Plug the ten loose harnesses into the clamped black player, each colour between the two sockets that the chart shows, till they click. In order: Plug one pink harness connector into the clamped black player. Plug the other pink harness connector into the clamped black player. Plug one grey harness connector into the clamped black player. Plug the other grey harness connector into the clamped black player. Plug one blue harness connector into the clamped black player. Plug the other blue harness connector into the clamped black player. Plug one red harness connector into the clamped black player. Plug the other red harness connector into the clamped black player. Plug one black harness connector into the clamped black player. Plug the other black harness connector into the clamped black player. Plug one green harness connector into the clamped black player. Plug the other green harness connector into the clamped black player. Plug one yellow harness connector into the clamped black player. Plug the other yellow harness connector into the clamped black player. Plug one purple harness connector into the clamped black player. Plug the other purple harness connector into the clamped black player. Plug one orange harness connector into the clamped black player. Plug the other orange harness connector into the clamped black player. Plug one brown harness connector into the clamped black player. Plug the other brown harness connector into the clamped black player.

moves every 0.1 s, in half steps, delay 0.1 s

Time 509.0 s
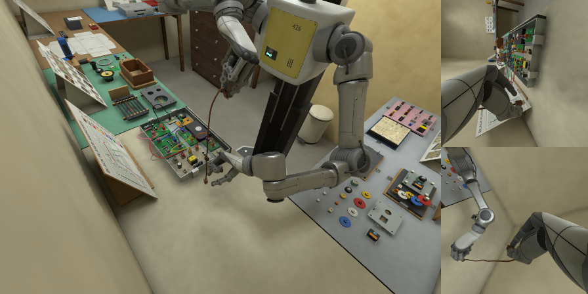C548 R509569358470591470570499429000t517538634i517560635m507548568r489547560e462546462 L503655350432568473538500407015t515472634i517427636m507453580r489456571e624633359

Rt499519493 L483502498
Rt499519493 L489500498
Rt499519493
Rt499519493 L499498501
Rt499519493 Lt500498500i499501500
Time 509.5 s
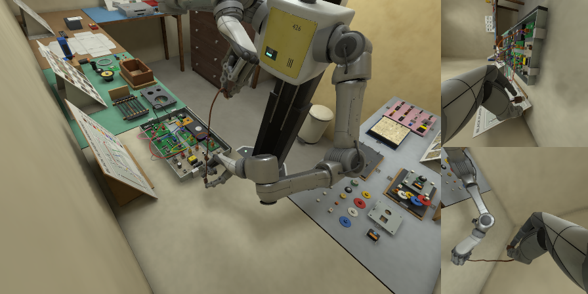C548 R509569358470591470570499429000t517538634i517560635m507548568r489547560e462546462 L498656349432568473538501407015t515472635i517427636m507453580r489456571e620633359

Rt499519493 Lt501495500i500504500
Rt499519493 Lt501494500i500505500
Rt499519493 Lt501495500i501506500
Rt499519493 Lt501495500i501506500
Rt499519493 Lt501495500i501506500
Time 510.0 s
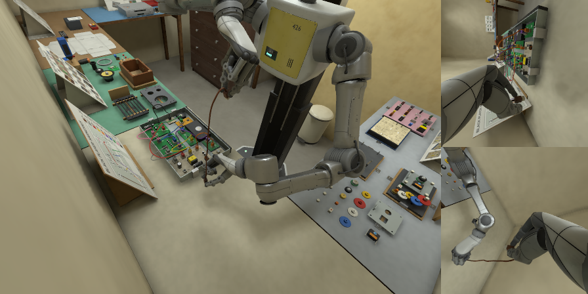C548 R509569358470591470570499429000t517538634i517560635m507548568r489547560e462546462 L498656349432568473538501407007t516466635i517432636m507453580r489456571e620633359

Rt499519493 Lt501495500i500506500
Rt499519493 Lt501495500i500506500
Rt499519493 Lt501488496i502513496m500500499r500500499
Rt499519493 Lt503472488i505528487m500500497r500500497
Rt499519493 Lt506458478i509541476m500500496
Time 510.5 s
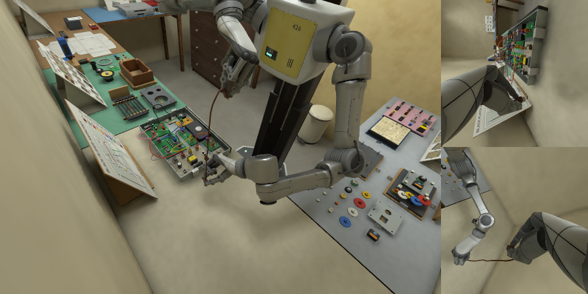C548 R509569358470591470570499429000t517538634i517560635m507548568r489547560e462546462 L498656349432568473538501407000t516462635i517438637m507453580r489456571e620633359

Rt499519493 Lt506457477i508541475r500500497
Rt499519493 Lt506458478m500500497r500500497
Rt499519493 Lt506458478m500500497r500500497
Rt499519493 Lt506458477m500500497r500500497
Rt498519493 Lt506458477m500500497r500499497
